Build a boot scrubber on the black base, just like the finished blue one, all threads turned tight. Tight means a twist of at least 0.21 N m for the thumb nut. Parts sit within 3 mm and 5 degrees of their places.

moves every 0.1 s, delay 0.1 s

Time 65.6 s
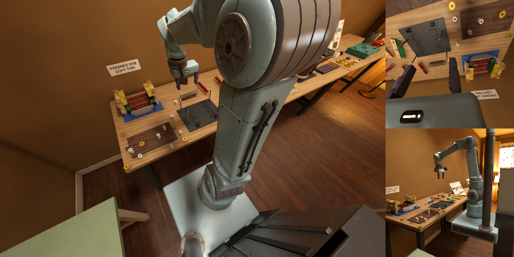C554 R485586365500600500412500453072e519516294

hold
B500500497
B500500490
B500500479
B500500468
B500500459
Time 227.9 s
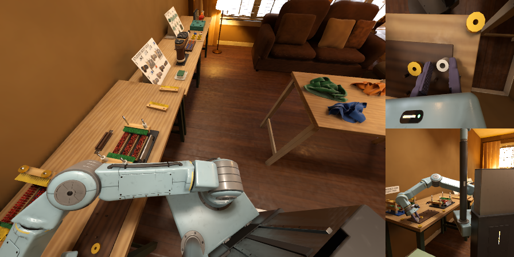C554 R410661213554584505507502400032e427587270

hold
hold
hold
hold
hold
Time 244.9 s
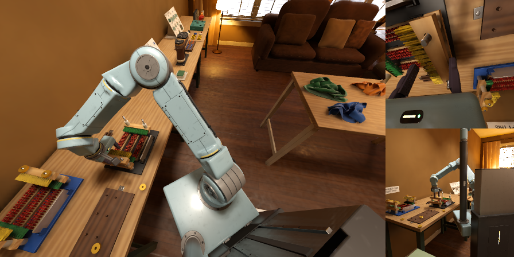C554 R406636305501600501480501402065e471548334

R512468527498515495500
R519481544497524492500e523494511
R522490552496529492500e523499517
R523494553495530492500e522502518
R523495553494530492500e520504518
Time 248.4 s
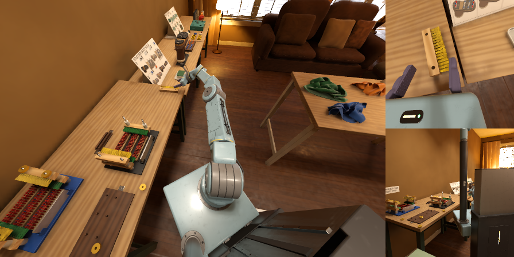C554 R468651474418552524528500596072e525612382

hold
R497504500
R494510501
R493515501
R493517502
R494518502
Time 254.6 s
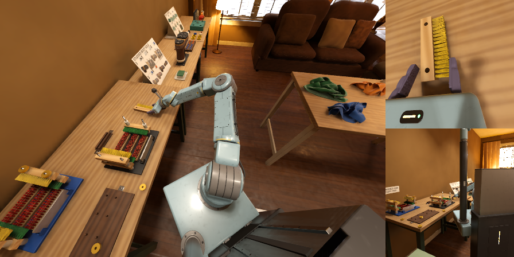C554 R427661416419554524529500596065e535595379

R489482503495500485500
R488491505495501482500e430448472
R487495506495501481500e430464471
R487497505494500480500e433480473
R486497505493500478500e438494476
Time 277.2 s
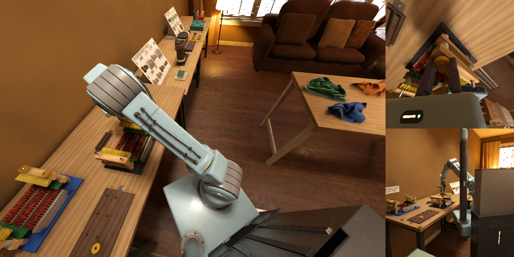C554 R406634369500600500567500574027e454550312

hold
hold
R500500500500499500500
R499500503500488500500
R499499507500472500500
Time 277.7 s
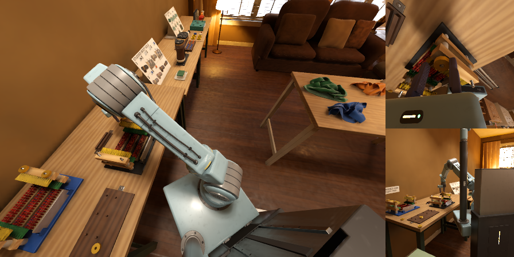C554 R406634369500600500565500576041e454550312

R496499507500457500500
R493499504500448500500
R490500501500443500500
R490500499500442500500
R491500497500442500500
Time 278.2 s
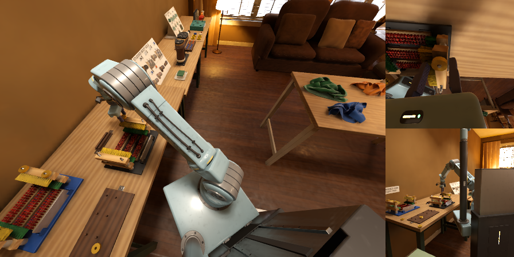C554 R402634371501600501480500598041e457551320

R492500495500443500500
R493500493500442500500
R494500492500441500500
R497500491500441500500
R499500490500442500500
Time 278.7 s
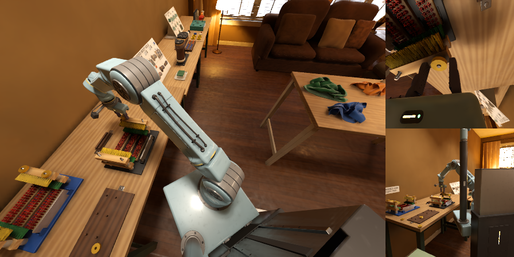C554 R399634368500600501403500524041e461551326

R501500490500443500500
R503500491500442500500
R505500492500443499500e513498513
R507500493500444499500e514498513
R508500495500445500500
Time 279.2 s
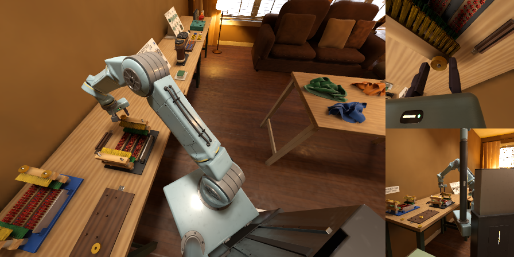C554 R400634363500600501427501432041e467549331

R508500496500445500500
R509500499500446500500
R509500501499447500500
R509500502499447500500
R508500504500449500500
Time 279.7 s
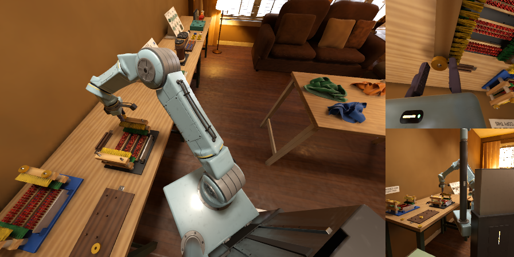C554 R405634362500600501533500406041e474549337

R507500505500449500500
R505500506500450500500
R504501507500450500500
R503500507500454500500
R502500507500459500500
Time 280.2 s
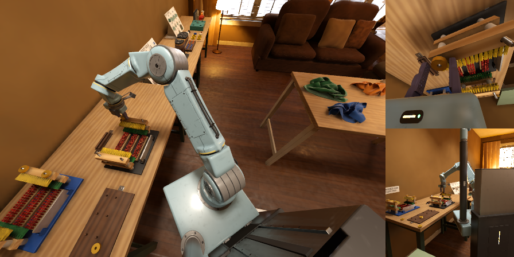C554 R408634365501600501596500473041e479551344

R498500505499473500500
R495501502499489500460
R495501499500498500500
hold
R499500500
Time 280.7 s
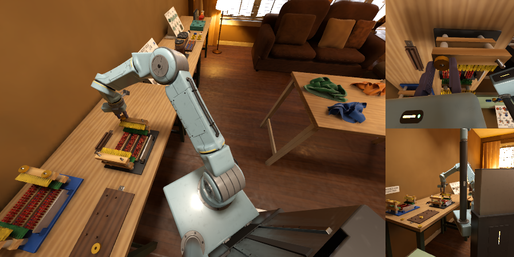C554 R407634367501600501600499506027e480553347

hold
hold
hold
R499500499500512500500
R499500497500528500500e499497497
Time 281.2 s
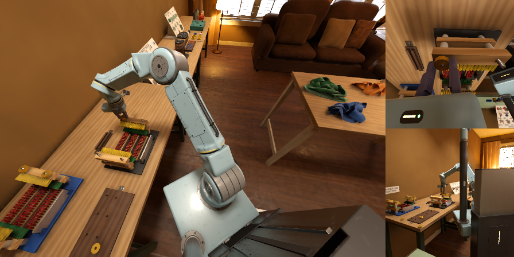C554 R407634366501600501600499503027e480553347

R498500496500540500500
R497500495500547500500
R496500496500550500500
R496500496500551500500
R495500497500552500500
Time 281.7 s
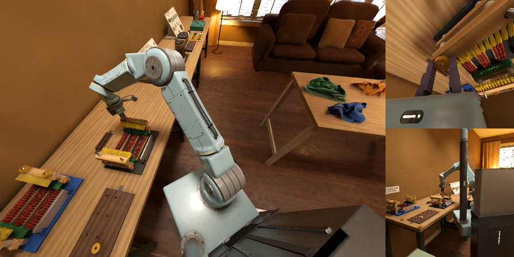C554 R406634364500600500571500430027e477551343

R494500498500553500500
R494500499500552500500
R494500500500554500500
R494500501500554500500e490501490
R494500503500556500500e490502491
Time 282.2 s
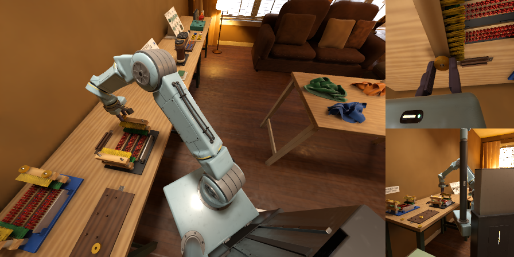C554 R403634363500600501477501403027e471549335

R495500504500555500500e489501490
R496500505500556500500e489501490
R497500505500556500500
R498500506500556500500
R500500506500557500500
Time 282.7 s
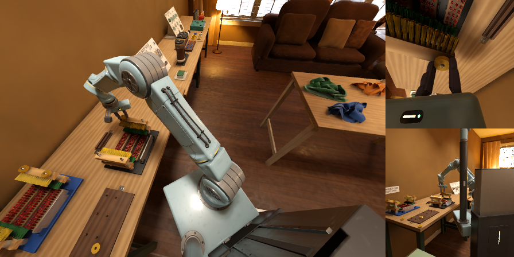C554 R400634366500600501404500473027e466549330

R501500506500557500500
R502500506500558500500
R504500505500558500500
R505500504500558500500
R505500503500558500500
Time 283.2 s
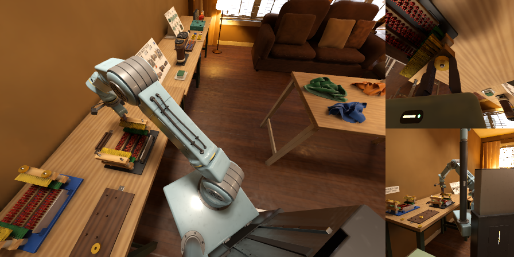C554 R401634369500600501433499574027e460550323

R506500501500558500500
R506500500500558500500e495498489
R506500499500558500500e495499488
R505500498500552500500
R504500497500545500500
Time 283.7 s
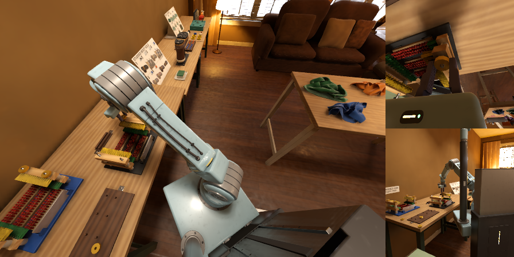C554 R405634369501600501536499593027e456550317

R502500498500530500500
R500500499500512500500
hold
hold
R500500500500500500500
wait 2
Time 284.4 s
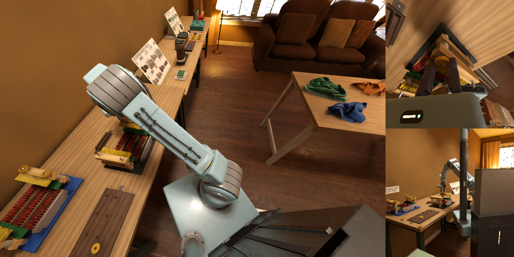C554 R406634369500600501568499574027e454550312

hold
R500500500500500500514
hold
hold
hold
R499500500500497500500
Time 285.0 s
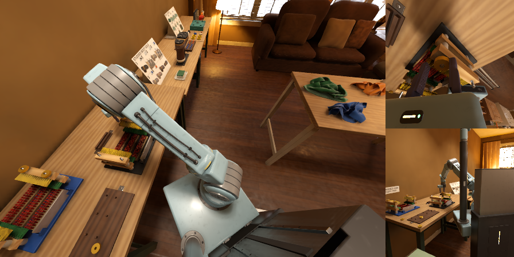C554 R406634369500600501568499574041e454550312

R499499503500484500500
R498499506500469500500
R495499506500456500500
R492499504499446500500
R491500501499443500500
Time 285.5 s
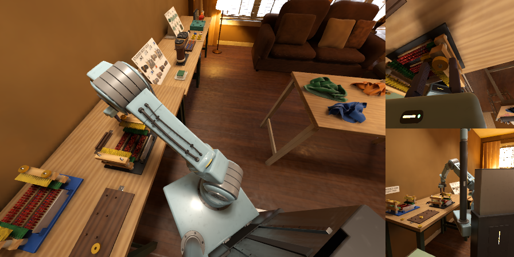C554 R405633371501600501530499595041e456550316

R491500500500442500500
R491500497500441500500
R492500494500442500500
R493500493500442500500
R495500492500442500500
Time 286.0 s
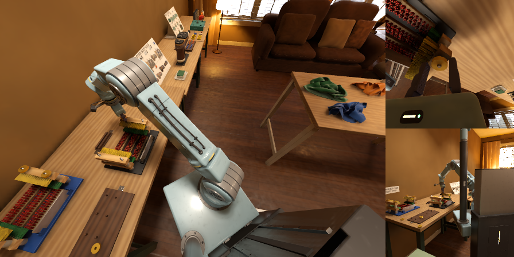C554 R400634370501600501428500569041e460551324

R497500491500442500500
R499500490500442500500
R501500490500442500500
R504500491500443500500e513497512
R506500492500443500500
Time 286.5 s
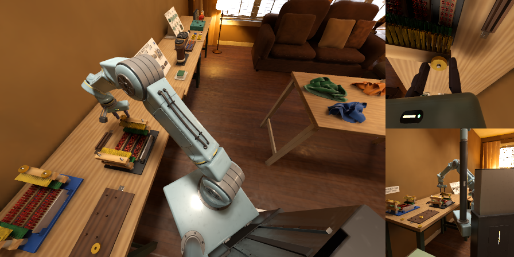C554 R399634365500600501406501466041e464550329

R507500494500444500500
R508500495500444500500
R509499497500445500500
R509500499500445500500
R509500500500447500500
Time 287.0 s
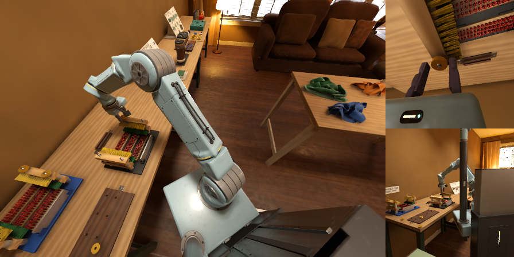C554 R403634362500600501486501401041e472548335

R508500502500448500500
R507500504500449500500
R507501506500450500500
R506500507500450500500
R504500507500450500500
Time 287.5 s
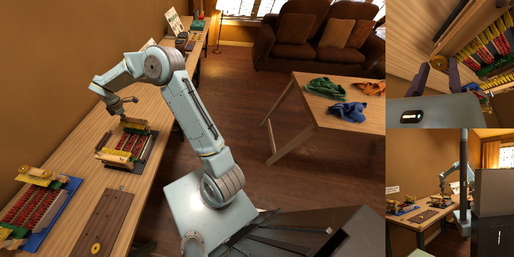C554 R407634363500600501576500435041e478549341

R502500507500455500500
R501500507500461500500e506509513
R498500504500476500500
R495501501500492500460
R495501499
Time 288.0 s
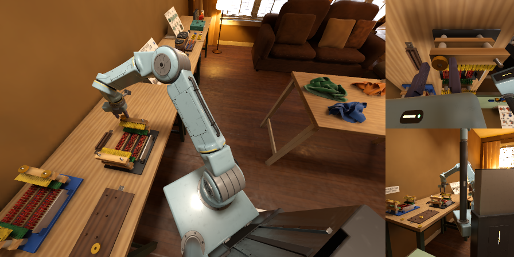C554 R408634367500600501600500505041e481553347

hold
R499500500
R499500500
hold
R499500500500502500500
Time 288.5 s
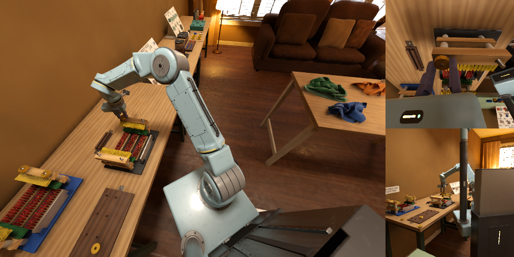C554 R407634366500600501600500506027e480554347

R499500498500515500500
R499500497500530500500
R498500496500541500500
R497500495500548500500
R496500495500551500500
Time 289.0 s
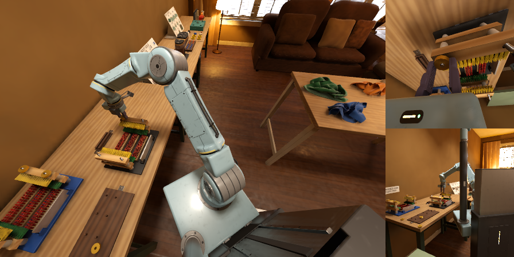C554 R406634365501600501594500467027e479552345

R495500496500552500500
R495500497500552500500
R494500498500552500500
R494500499500553500500e491499491
R494500500500554500500
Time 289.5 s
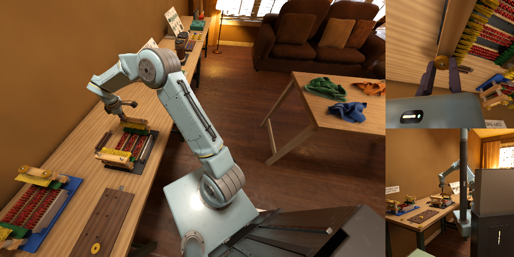C554 R404634363501600501524501403027e473549338

R494500501500555500500
R494500503500555500500
R495500504500556500500
R496500504500556500500
R497500505500556500500
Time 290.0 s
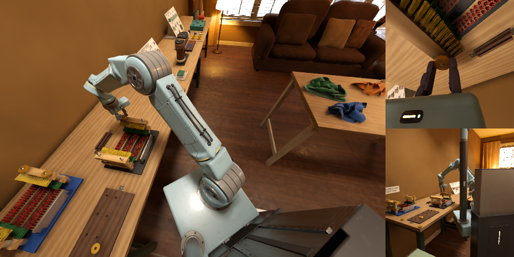C554 R401634364500600501428501430027e468549332

R499500505500556500500
R500500506500558500500
R501500506500559500500
R502500505500558500500e493501492
R504500504500558500500
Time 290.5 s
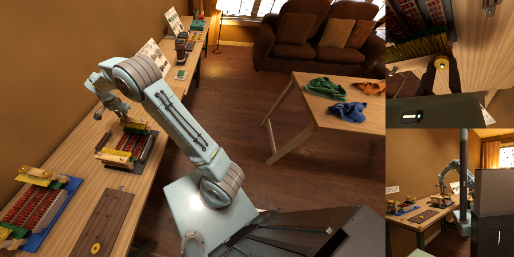C554 R400634368500600501405500532027e462550326

R505500503500558500500
R505500502500559500500
R506500501500558500500
R506500499500557500500
R505500498500557500500
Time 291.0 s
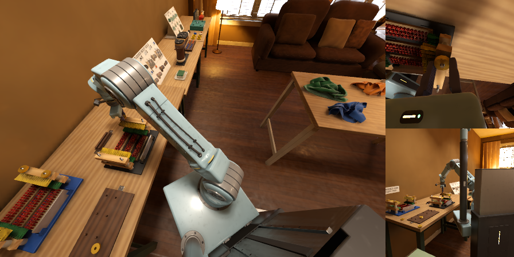C554 R403634370500600501488499599027e458550319

R505500497500552500500
R503500497500542500500
R501500498500526500500
R500500499500509500500
hold
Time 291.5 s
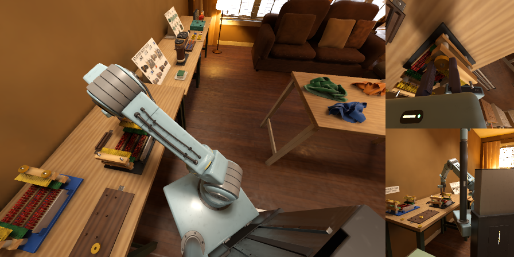C554 R406634369500600501566499575027e454550312

R499500500500500500500
R499500500500500500514
hold
hold
hold
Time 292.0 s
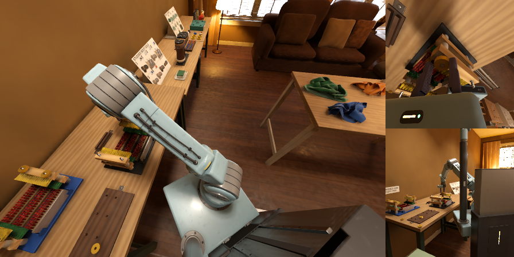C554 R406634369500600501567499574039e454550312

R499500499500498500500
R499500502500486500500
R499499506499470500500
R496499507499456500500
R493500504500447500500e509501519
